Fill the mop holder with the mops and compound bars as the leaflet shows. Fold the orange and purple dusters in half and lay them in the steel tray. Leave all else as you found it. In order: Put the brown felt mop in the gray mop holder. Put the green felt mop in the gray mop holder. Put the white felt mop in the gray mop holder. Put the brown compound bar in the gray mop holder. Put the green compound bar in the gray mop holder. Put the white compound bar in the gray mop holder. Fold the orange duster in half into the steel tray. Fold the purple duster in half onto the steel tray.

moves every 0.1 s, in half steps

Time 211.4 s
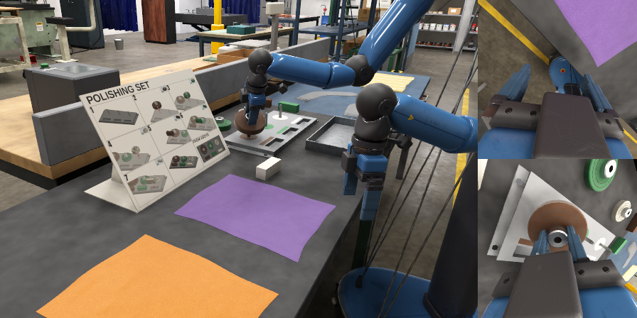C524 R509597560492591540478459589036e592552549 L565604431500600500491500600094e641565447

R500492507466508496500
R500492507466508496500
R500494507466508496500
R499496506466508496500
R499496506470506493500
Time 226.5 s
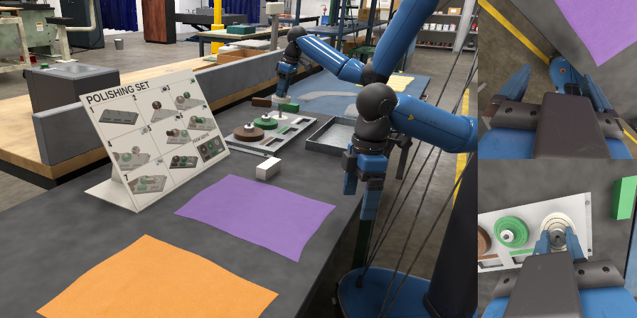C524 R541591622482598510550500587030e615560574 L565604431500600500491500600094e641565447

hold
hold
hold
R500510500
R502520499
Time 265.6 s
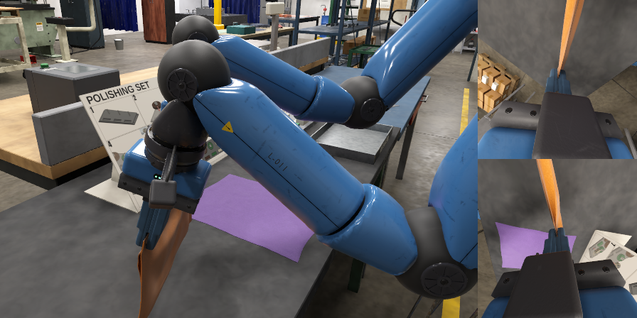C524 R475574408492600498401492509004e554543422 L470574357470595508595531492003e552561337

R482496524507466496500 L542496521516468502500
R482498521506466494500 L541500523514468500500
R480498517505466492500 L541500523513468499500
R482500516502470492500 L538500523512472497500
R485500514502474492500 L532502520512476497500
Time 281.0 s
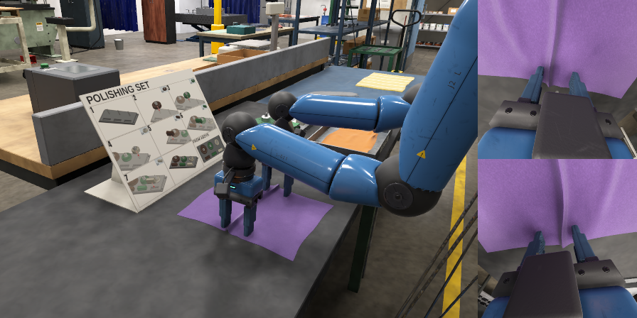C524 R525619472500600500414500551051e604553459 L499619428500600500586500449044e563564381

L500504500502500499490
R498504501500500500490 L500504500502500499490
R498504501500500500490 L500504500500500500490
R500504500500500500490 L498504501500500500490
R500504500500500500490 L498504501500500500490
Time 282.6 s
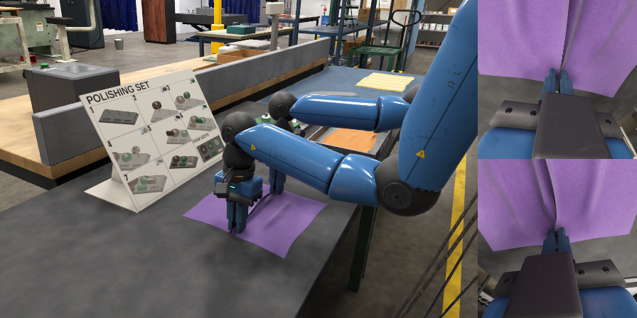C524 R525619472500600500414499552007e604553459 L499619428500600499586500449010e563564381

R501484502 L500486500
R498470501499498498495 L500472500
R500450500 L500450500503500501500
R500432500 L499432498
R502434499 L501432497501500502500
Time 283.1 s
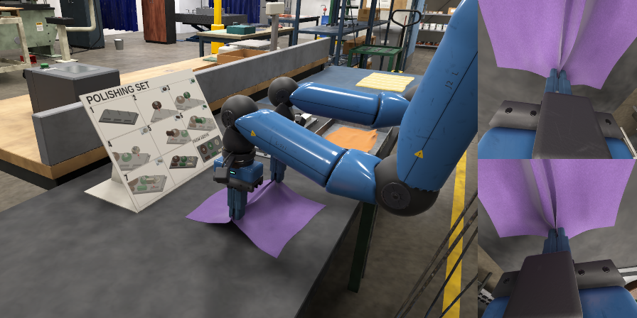C524 R525609472500600500414500551003e604553459 L499609428500600501586501449004e563564381

R500440500 L502440499502500503490
R500442500 L500442500506500510500
R500440500 L498440501513500516500
R500444500501500502500 L500444500514500517500
R500450500500498504500 L502450499511500517500
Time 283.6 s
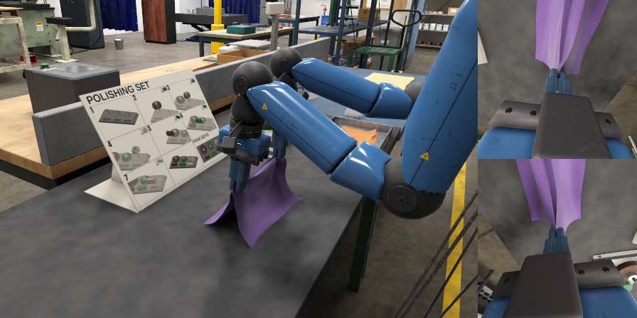C524 R525592472499600500414499551003e602552459 L499592428489599509585514450004e565564379

R500448500501498513500 L500448500510498515500
R495442508504498521500 L498442504513498516500
R479440523506490520500 L495440515516490514500
R461442539506482513500 L490442525516482511500
R445456555504476500500 L485456536515478505500
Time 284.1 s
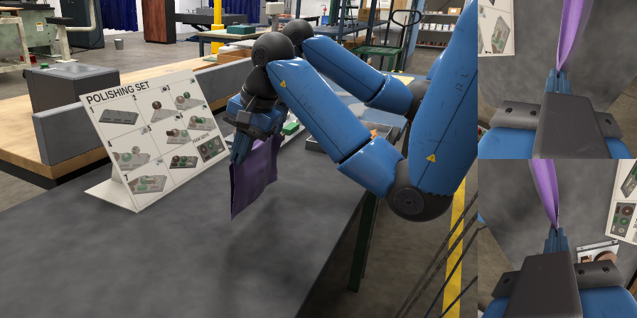C524 R521576477485599503411485543003e601551461 L498576431475595520586531459004e566564379

R436474560503472486500 L481474541513474499500
R440488555499474479500 L484488539509476496500
R449494547498478478500 L487494535508480495500
R449496547497478485500 L489498535507478493500
R447496546500476496500 L492498539506476491500
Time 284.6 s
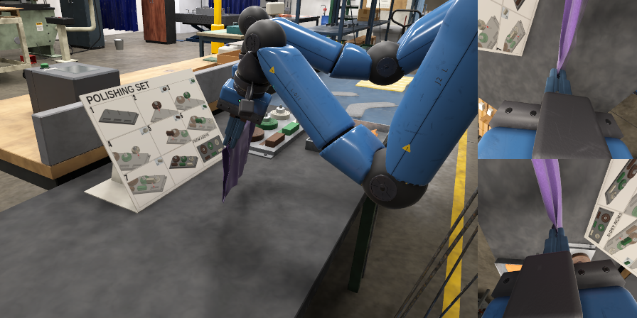C524 R505573492501600500402501521003e580530471 L494573442474594523594530482004e560563386

R458498539501480502500 L493498533505482492500
R471500526501486502500 L495500522504488495500
R486502511501492502500 L498500511
L499500503500498500500
L501498497
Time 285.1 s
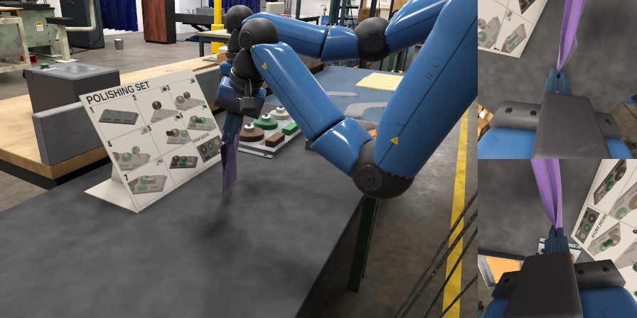C524 R498573498500600500400500510003e574521474 L493573447475594522596527493004e557561389

hold
hold
hold
R498500501
hold
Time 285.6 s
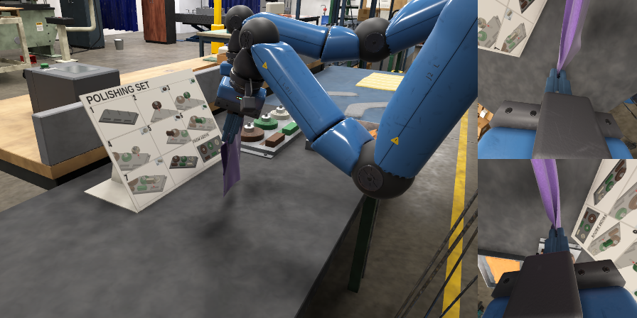C524 R498573498500600500400500510003e574520474 L493573447475594522596527493004e557561389

hold
L502500499
hold
hold
hold
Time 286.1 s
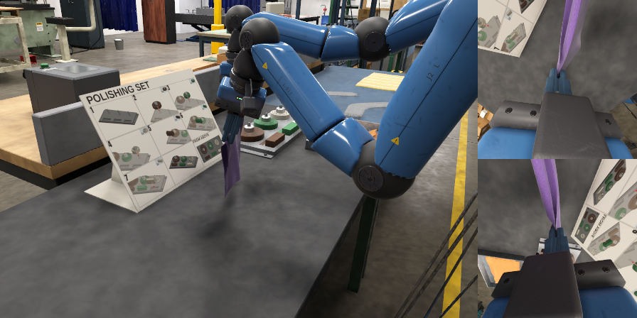C524 R498573498500600500400500510003e574520474 L493573447475594522596527493004e557561389

B502495496
B504486489
R502500503 B507474480
B510464472
B513454465
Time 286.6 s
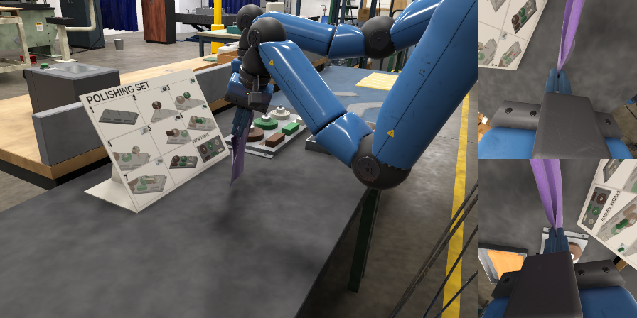C524 R508573513501600501401501515003e583520487 L500573463477594524596527487004e561561403

B515447459
B516442455
B516439452
B516438451
B516439452
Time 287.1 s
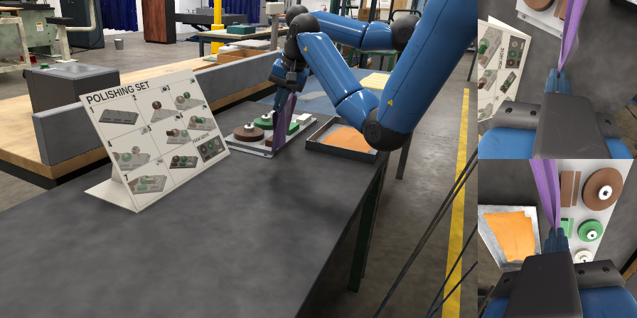C524 R547573563500600500405501532003e616520522 L530573515481594527592527471004e579561443

B516442454
B515447458
B513454464
B511463470
B508473478
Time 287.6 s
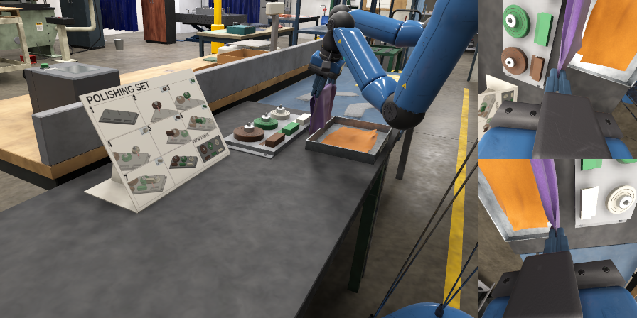C524 R587573599500600499411500546003e648520548 L563573554485594529586527457004e601561475

B505483486
hold
hold
hold
hold
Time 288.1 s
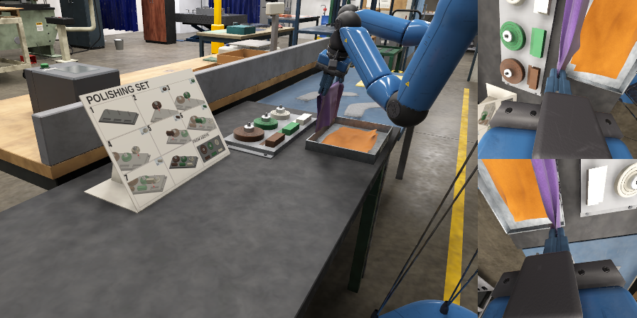C524 R593573603500600500412500548003e654520551 L568573558486594530585527456004e604561480

hold
hold
hold
hold
hold
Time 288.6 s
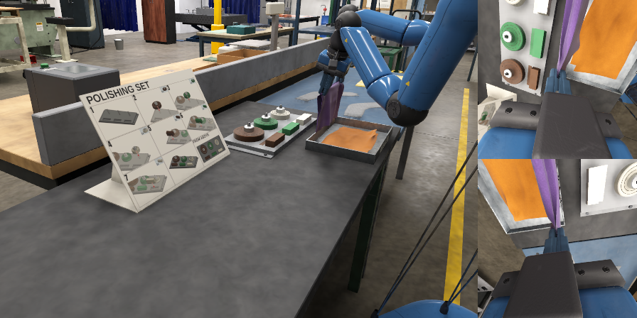C524 R594573603500600500412500548003e654520551 L569573559486594530585527455004e604561480

hold
hold
hold
hold
hold
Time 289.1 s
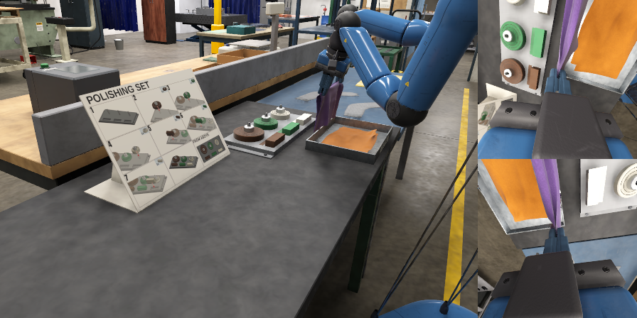C524 R593573603500600500412500548003e654520551 L568573558486594530585527455004e604561480

hold
hold
R500502500 L500502500
R503512501 L503512501496500498500
R506526501 L506526501490500495500
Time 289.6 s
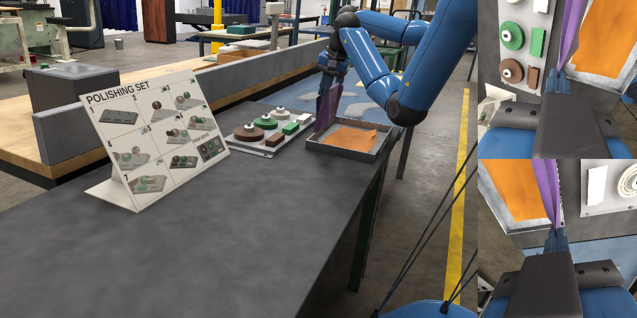C524 R594574603500600500412500548003e654521551 L568574558487595529586526455004e604561480

R511544498501502502500 L512542500484502494500
R517554496502502503500 L517554496481502493500
R527552490504502507500 L526554488481500496500
R536546482506502513500 L536548482483500499500
R541542476507500515500 L541540478485500503500
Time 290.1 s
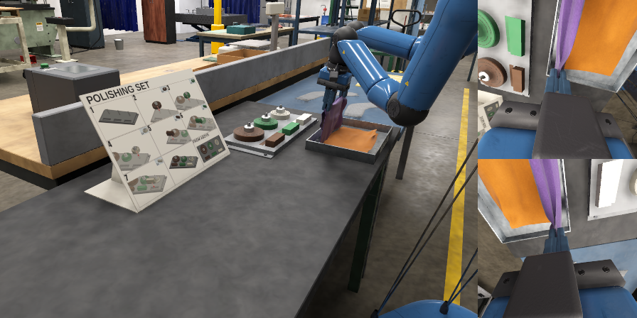C524 R599587601495600503413494549003e662534546 L574588556491599513586514452004e606561480

R541538476509500513500 L541536476487500506500
R541536478510500515500 L541536476497500509500
R541538478508500516500 L538536478504500514500
R540538477509500518500 L538536478508500516500
R540538477511500517500 L540538477511500517500
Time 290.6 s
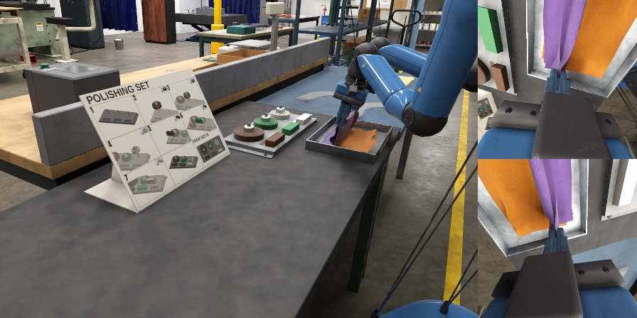C524 R611598595480597511415477548003e680552533 L585598550480597511585522452004e613564469

R540536477511500517500 L541536476511500517500
R538536478508500516500 L538536478510500515500
R536536482507500515500 L535534480509500513500
R531534482506500513500 L531534482508500512500
R530534483508500512500 L531534485506500513500
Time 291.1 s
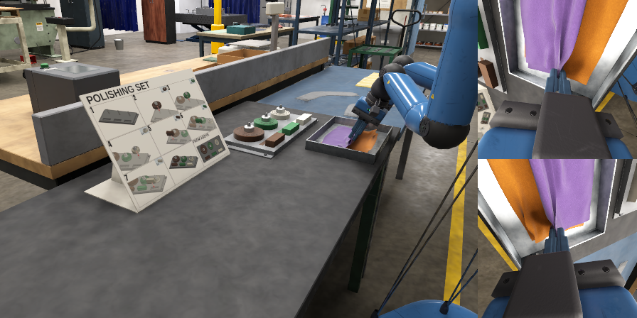C524 R621608589466592519420461545003e695561520 L595608544467592519580538455004e616565454

R529534486508500512500 L528534484506500513500
R525530487506500510500 L526528485505500508500
R519522488504500507519 L521520489504502507518
R510512494502500503500 L510514494
R503506498
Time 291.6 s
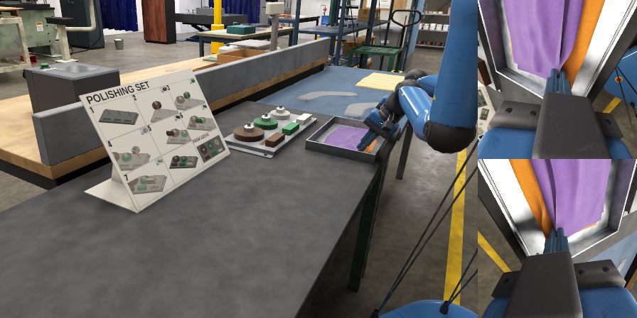C524 R626615585459588523423453543003e703564512 L601615541459588523577547456007e615565448

hold
hold
L500500500
hold
hold
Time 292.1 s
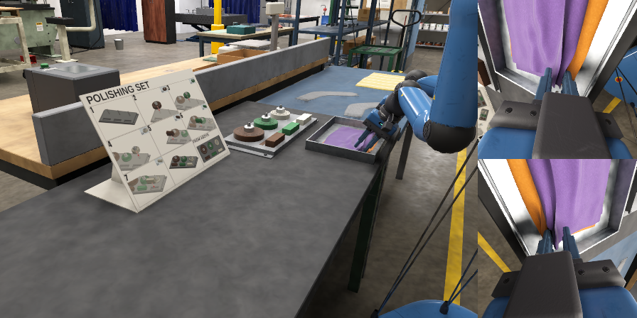C524 R626615585459588523423453543022e703564512 L601615541459588523577547456022e615565448

hold
hold
hold
R501498502
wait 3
R500486500 L500486500
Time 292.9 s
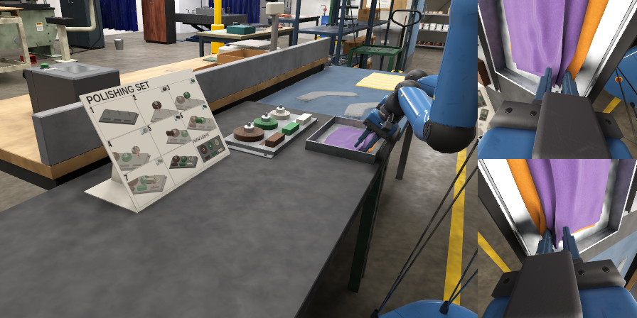C524 R627615586459588523423453543022e703564512 L601615541460588523577547456022e615565448

R500472500 L500470500
R500452500 L500452500
R503436501500500500540 L499436498500500500540
R509424503500500500540 L492424495500498500540
R514422507500500500540 L484420494500498500540
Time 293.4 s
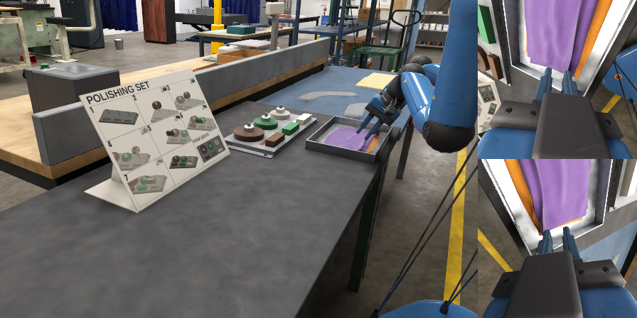C524 R628600586459588524423453543026e703564513 L600600540460589523577547456024e615565449

R518428510498500501540 L480426491500500500540
R521438510498500501530 L479438490500500500531
R517456508 L483456492
R510472505 L488472493
R507486503 L493486497
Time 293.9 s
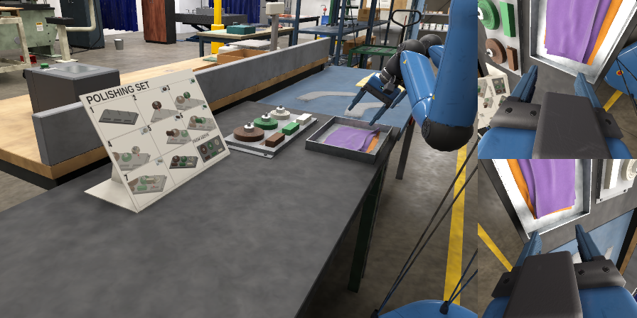C524 R632586588459588523423453544070e702563515 L596585538460589523577546456070e616565451

hold
L500498500
hold
hold
hold
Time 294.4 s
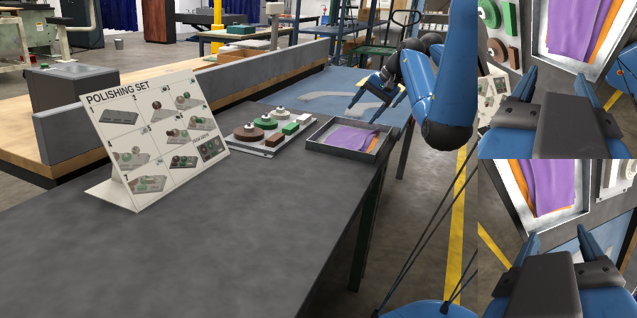C524 R632585588459588523423453544070e702563516 L595585538460589523577547456070e616565452

hold
hold
hold
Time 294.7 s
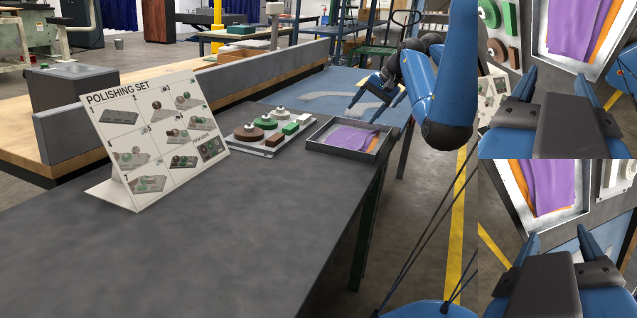C524 R632585588459588523423453544070e702563516 L595585538460589523577547456070e616565452

R500498500
L500500500
done
